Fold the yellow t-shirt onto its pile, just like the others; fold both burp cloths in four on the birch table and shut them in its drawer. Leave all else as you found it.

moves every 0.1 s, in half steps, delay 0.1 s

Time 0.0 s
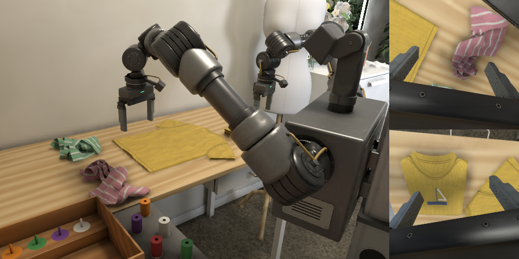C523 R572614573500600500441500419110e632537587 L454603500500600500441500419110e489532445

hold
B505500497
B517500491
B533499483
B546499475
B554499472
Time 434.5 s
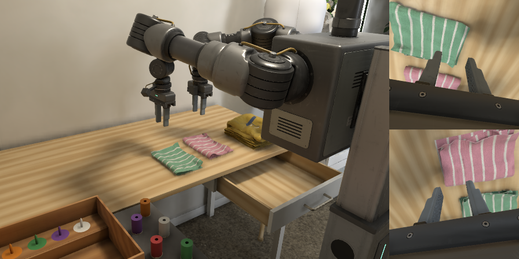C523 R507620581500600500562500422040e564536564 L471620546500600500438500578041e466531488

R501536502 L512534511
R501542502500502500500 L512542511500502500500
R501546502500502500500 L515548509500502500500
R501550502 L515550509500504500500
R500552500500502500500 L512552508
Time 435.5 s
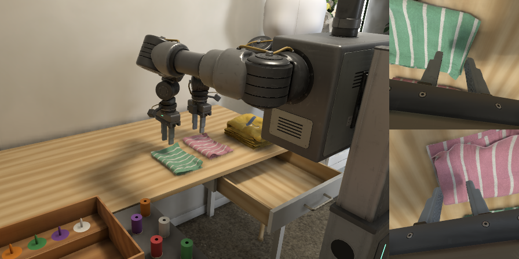C523 R507643581500600500559500419040e562553560 L476642550500600500441500581038e471546495

R500528500 L503528500
R500516500 L503516500
L500506500
hold
R500498500
hold
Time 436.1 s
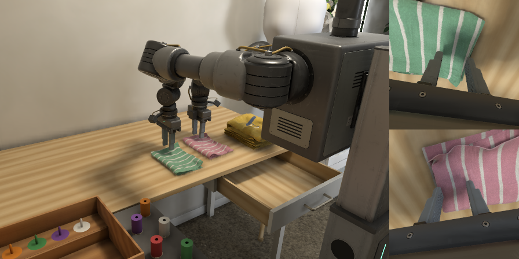C523 R507646581500600500559500419040e561556559 L476646550500600500441500581038e472549495

hold
R500504500 L500506500
R502510499 L502512499
R503518497 L502518499
R502522499 L503522497
R502524499 L503524497
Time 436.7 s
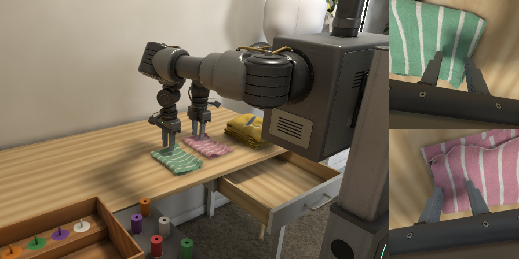C523 R507648581500600500559500419040e561558558 L476649550500600500441500581038e472551496

R500522497 L503524497
R502520499 L502520499
R502516499 L503516497
R502510499500500500497 L502510499
R500502500500500500496
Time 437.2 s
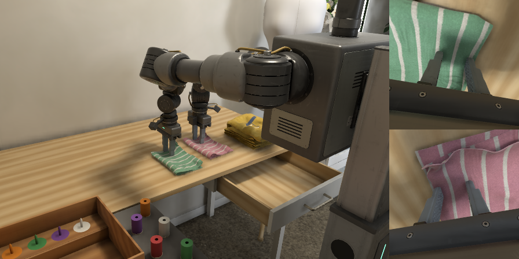C523 R507653581500600500559500419040e560561556 L477653549500600500441500581038e473554496

R500504500500500500508
R500504500
hold
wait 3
R502504499500500500495 L502504499499500498495
R502504496500500500490 L502504496499500498490
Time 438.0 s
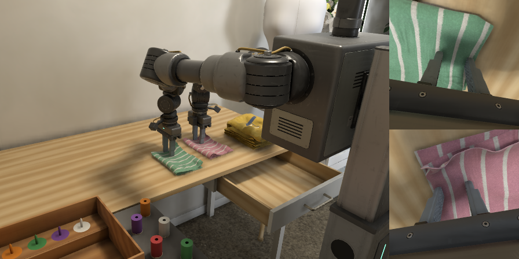C523 R507653581500600500559500419037e560561556 L477653549500600500441500581038e473554496

R502504496 L503506495
R502504496500500500490 L503504495500500500494
R503504497 L503504495
R503504497500500500496 L503506495500500500495
R503504495 L503506495e499494498
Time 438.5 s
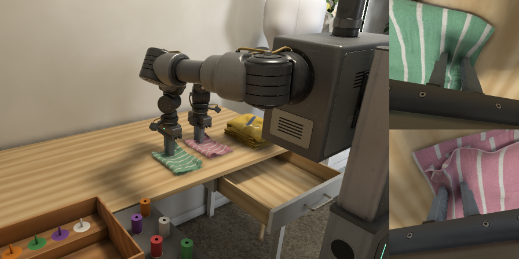C523 R508653580500600501559501419019e562560558 L477653548500600500441500581019e472554495

R503504495499500498494 L503504495500500500494
R503504495 L503504495
R503504495500500500495 L503506495499500498496
R503504495 L503506495
R505504496500500500497 L503504495500500500497
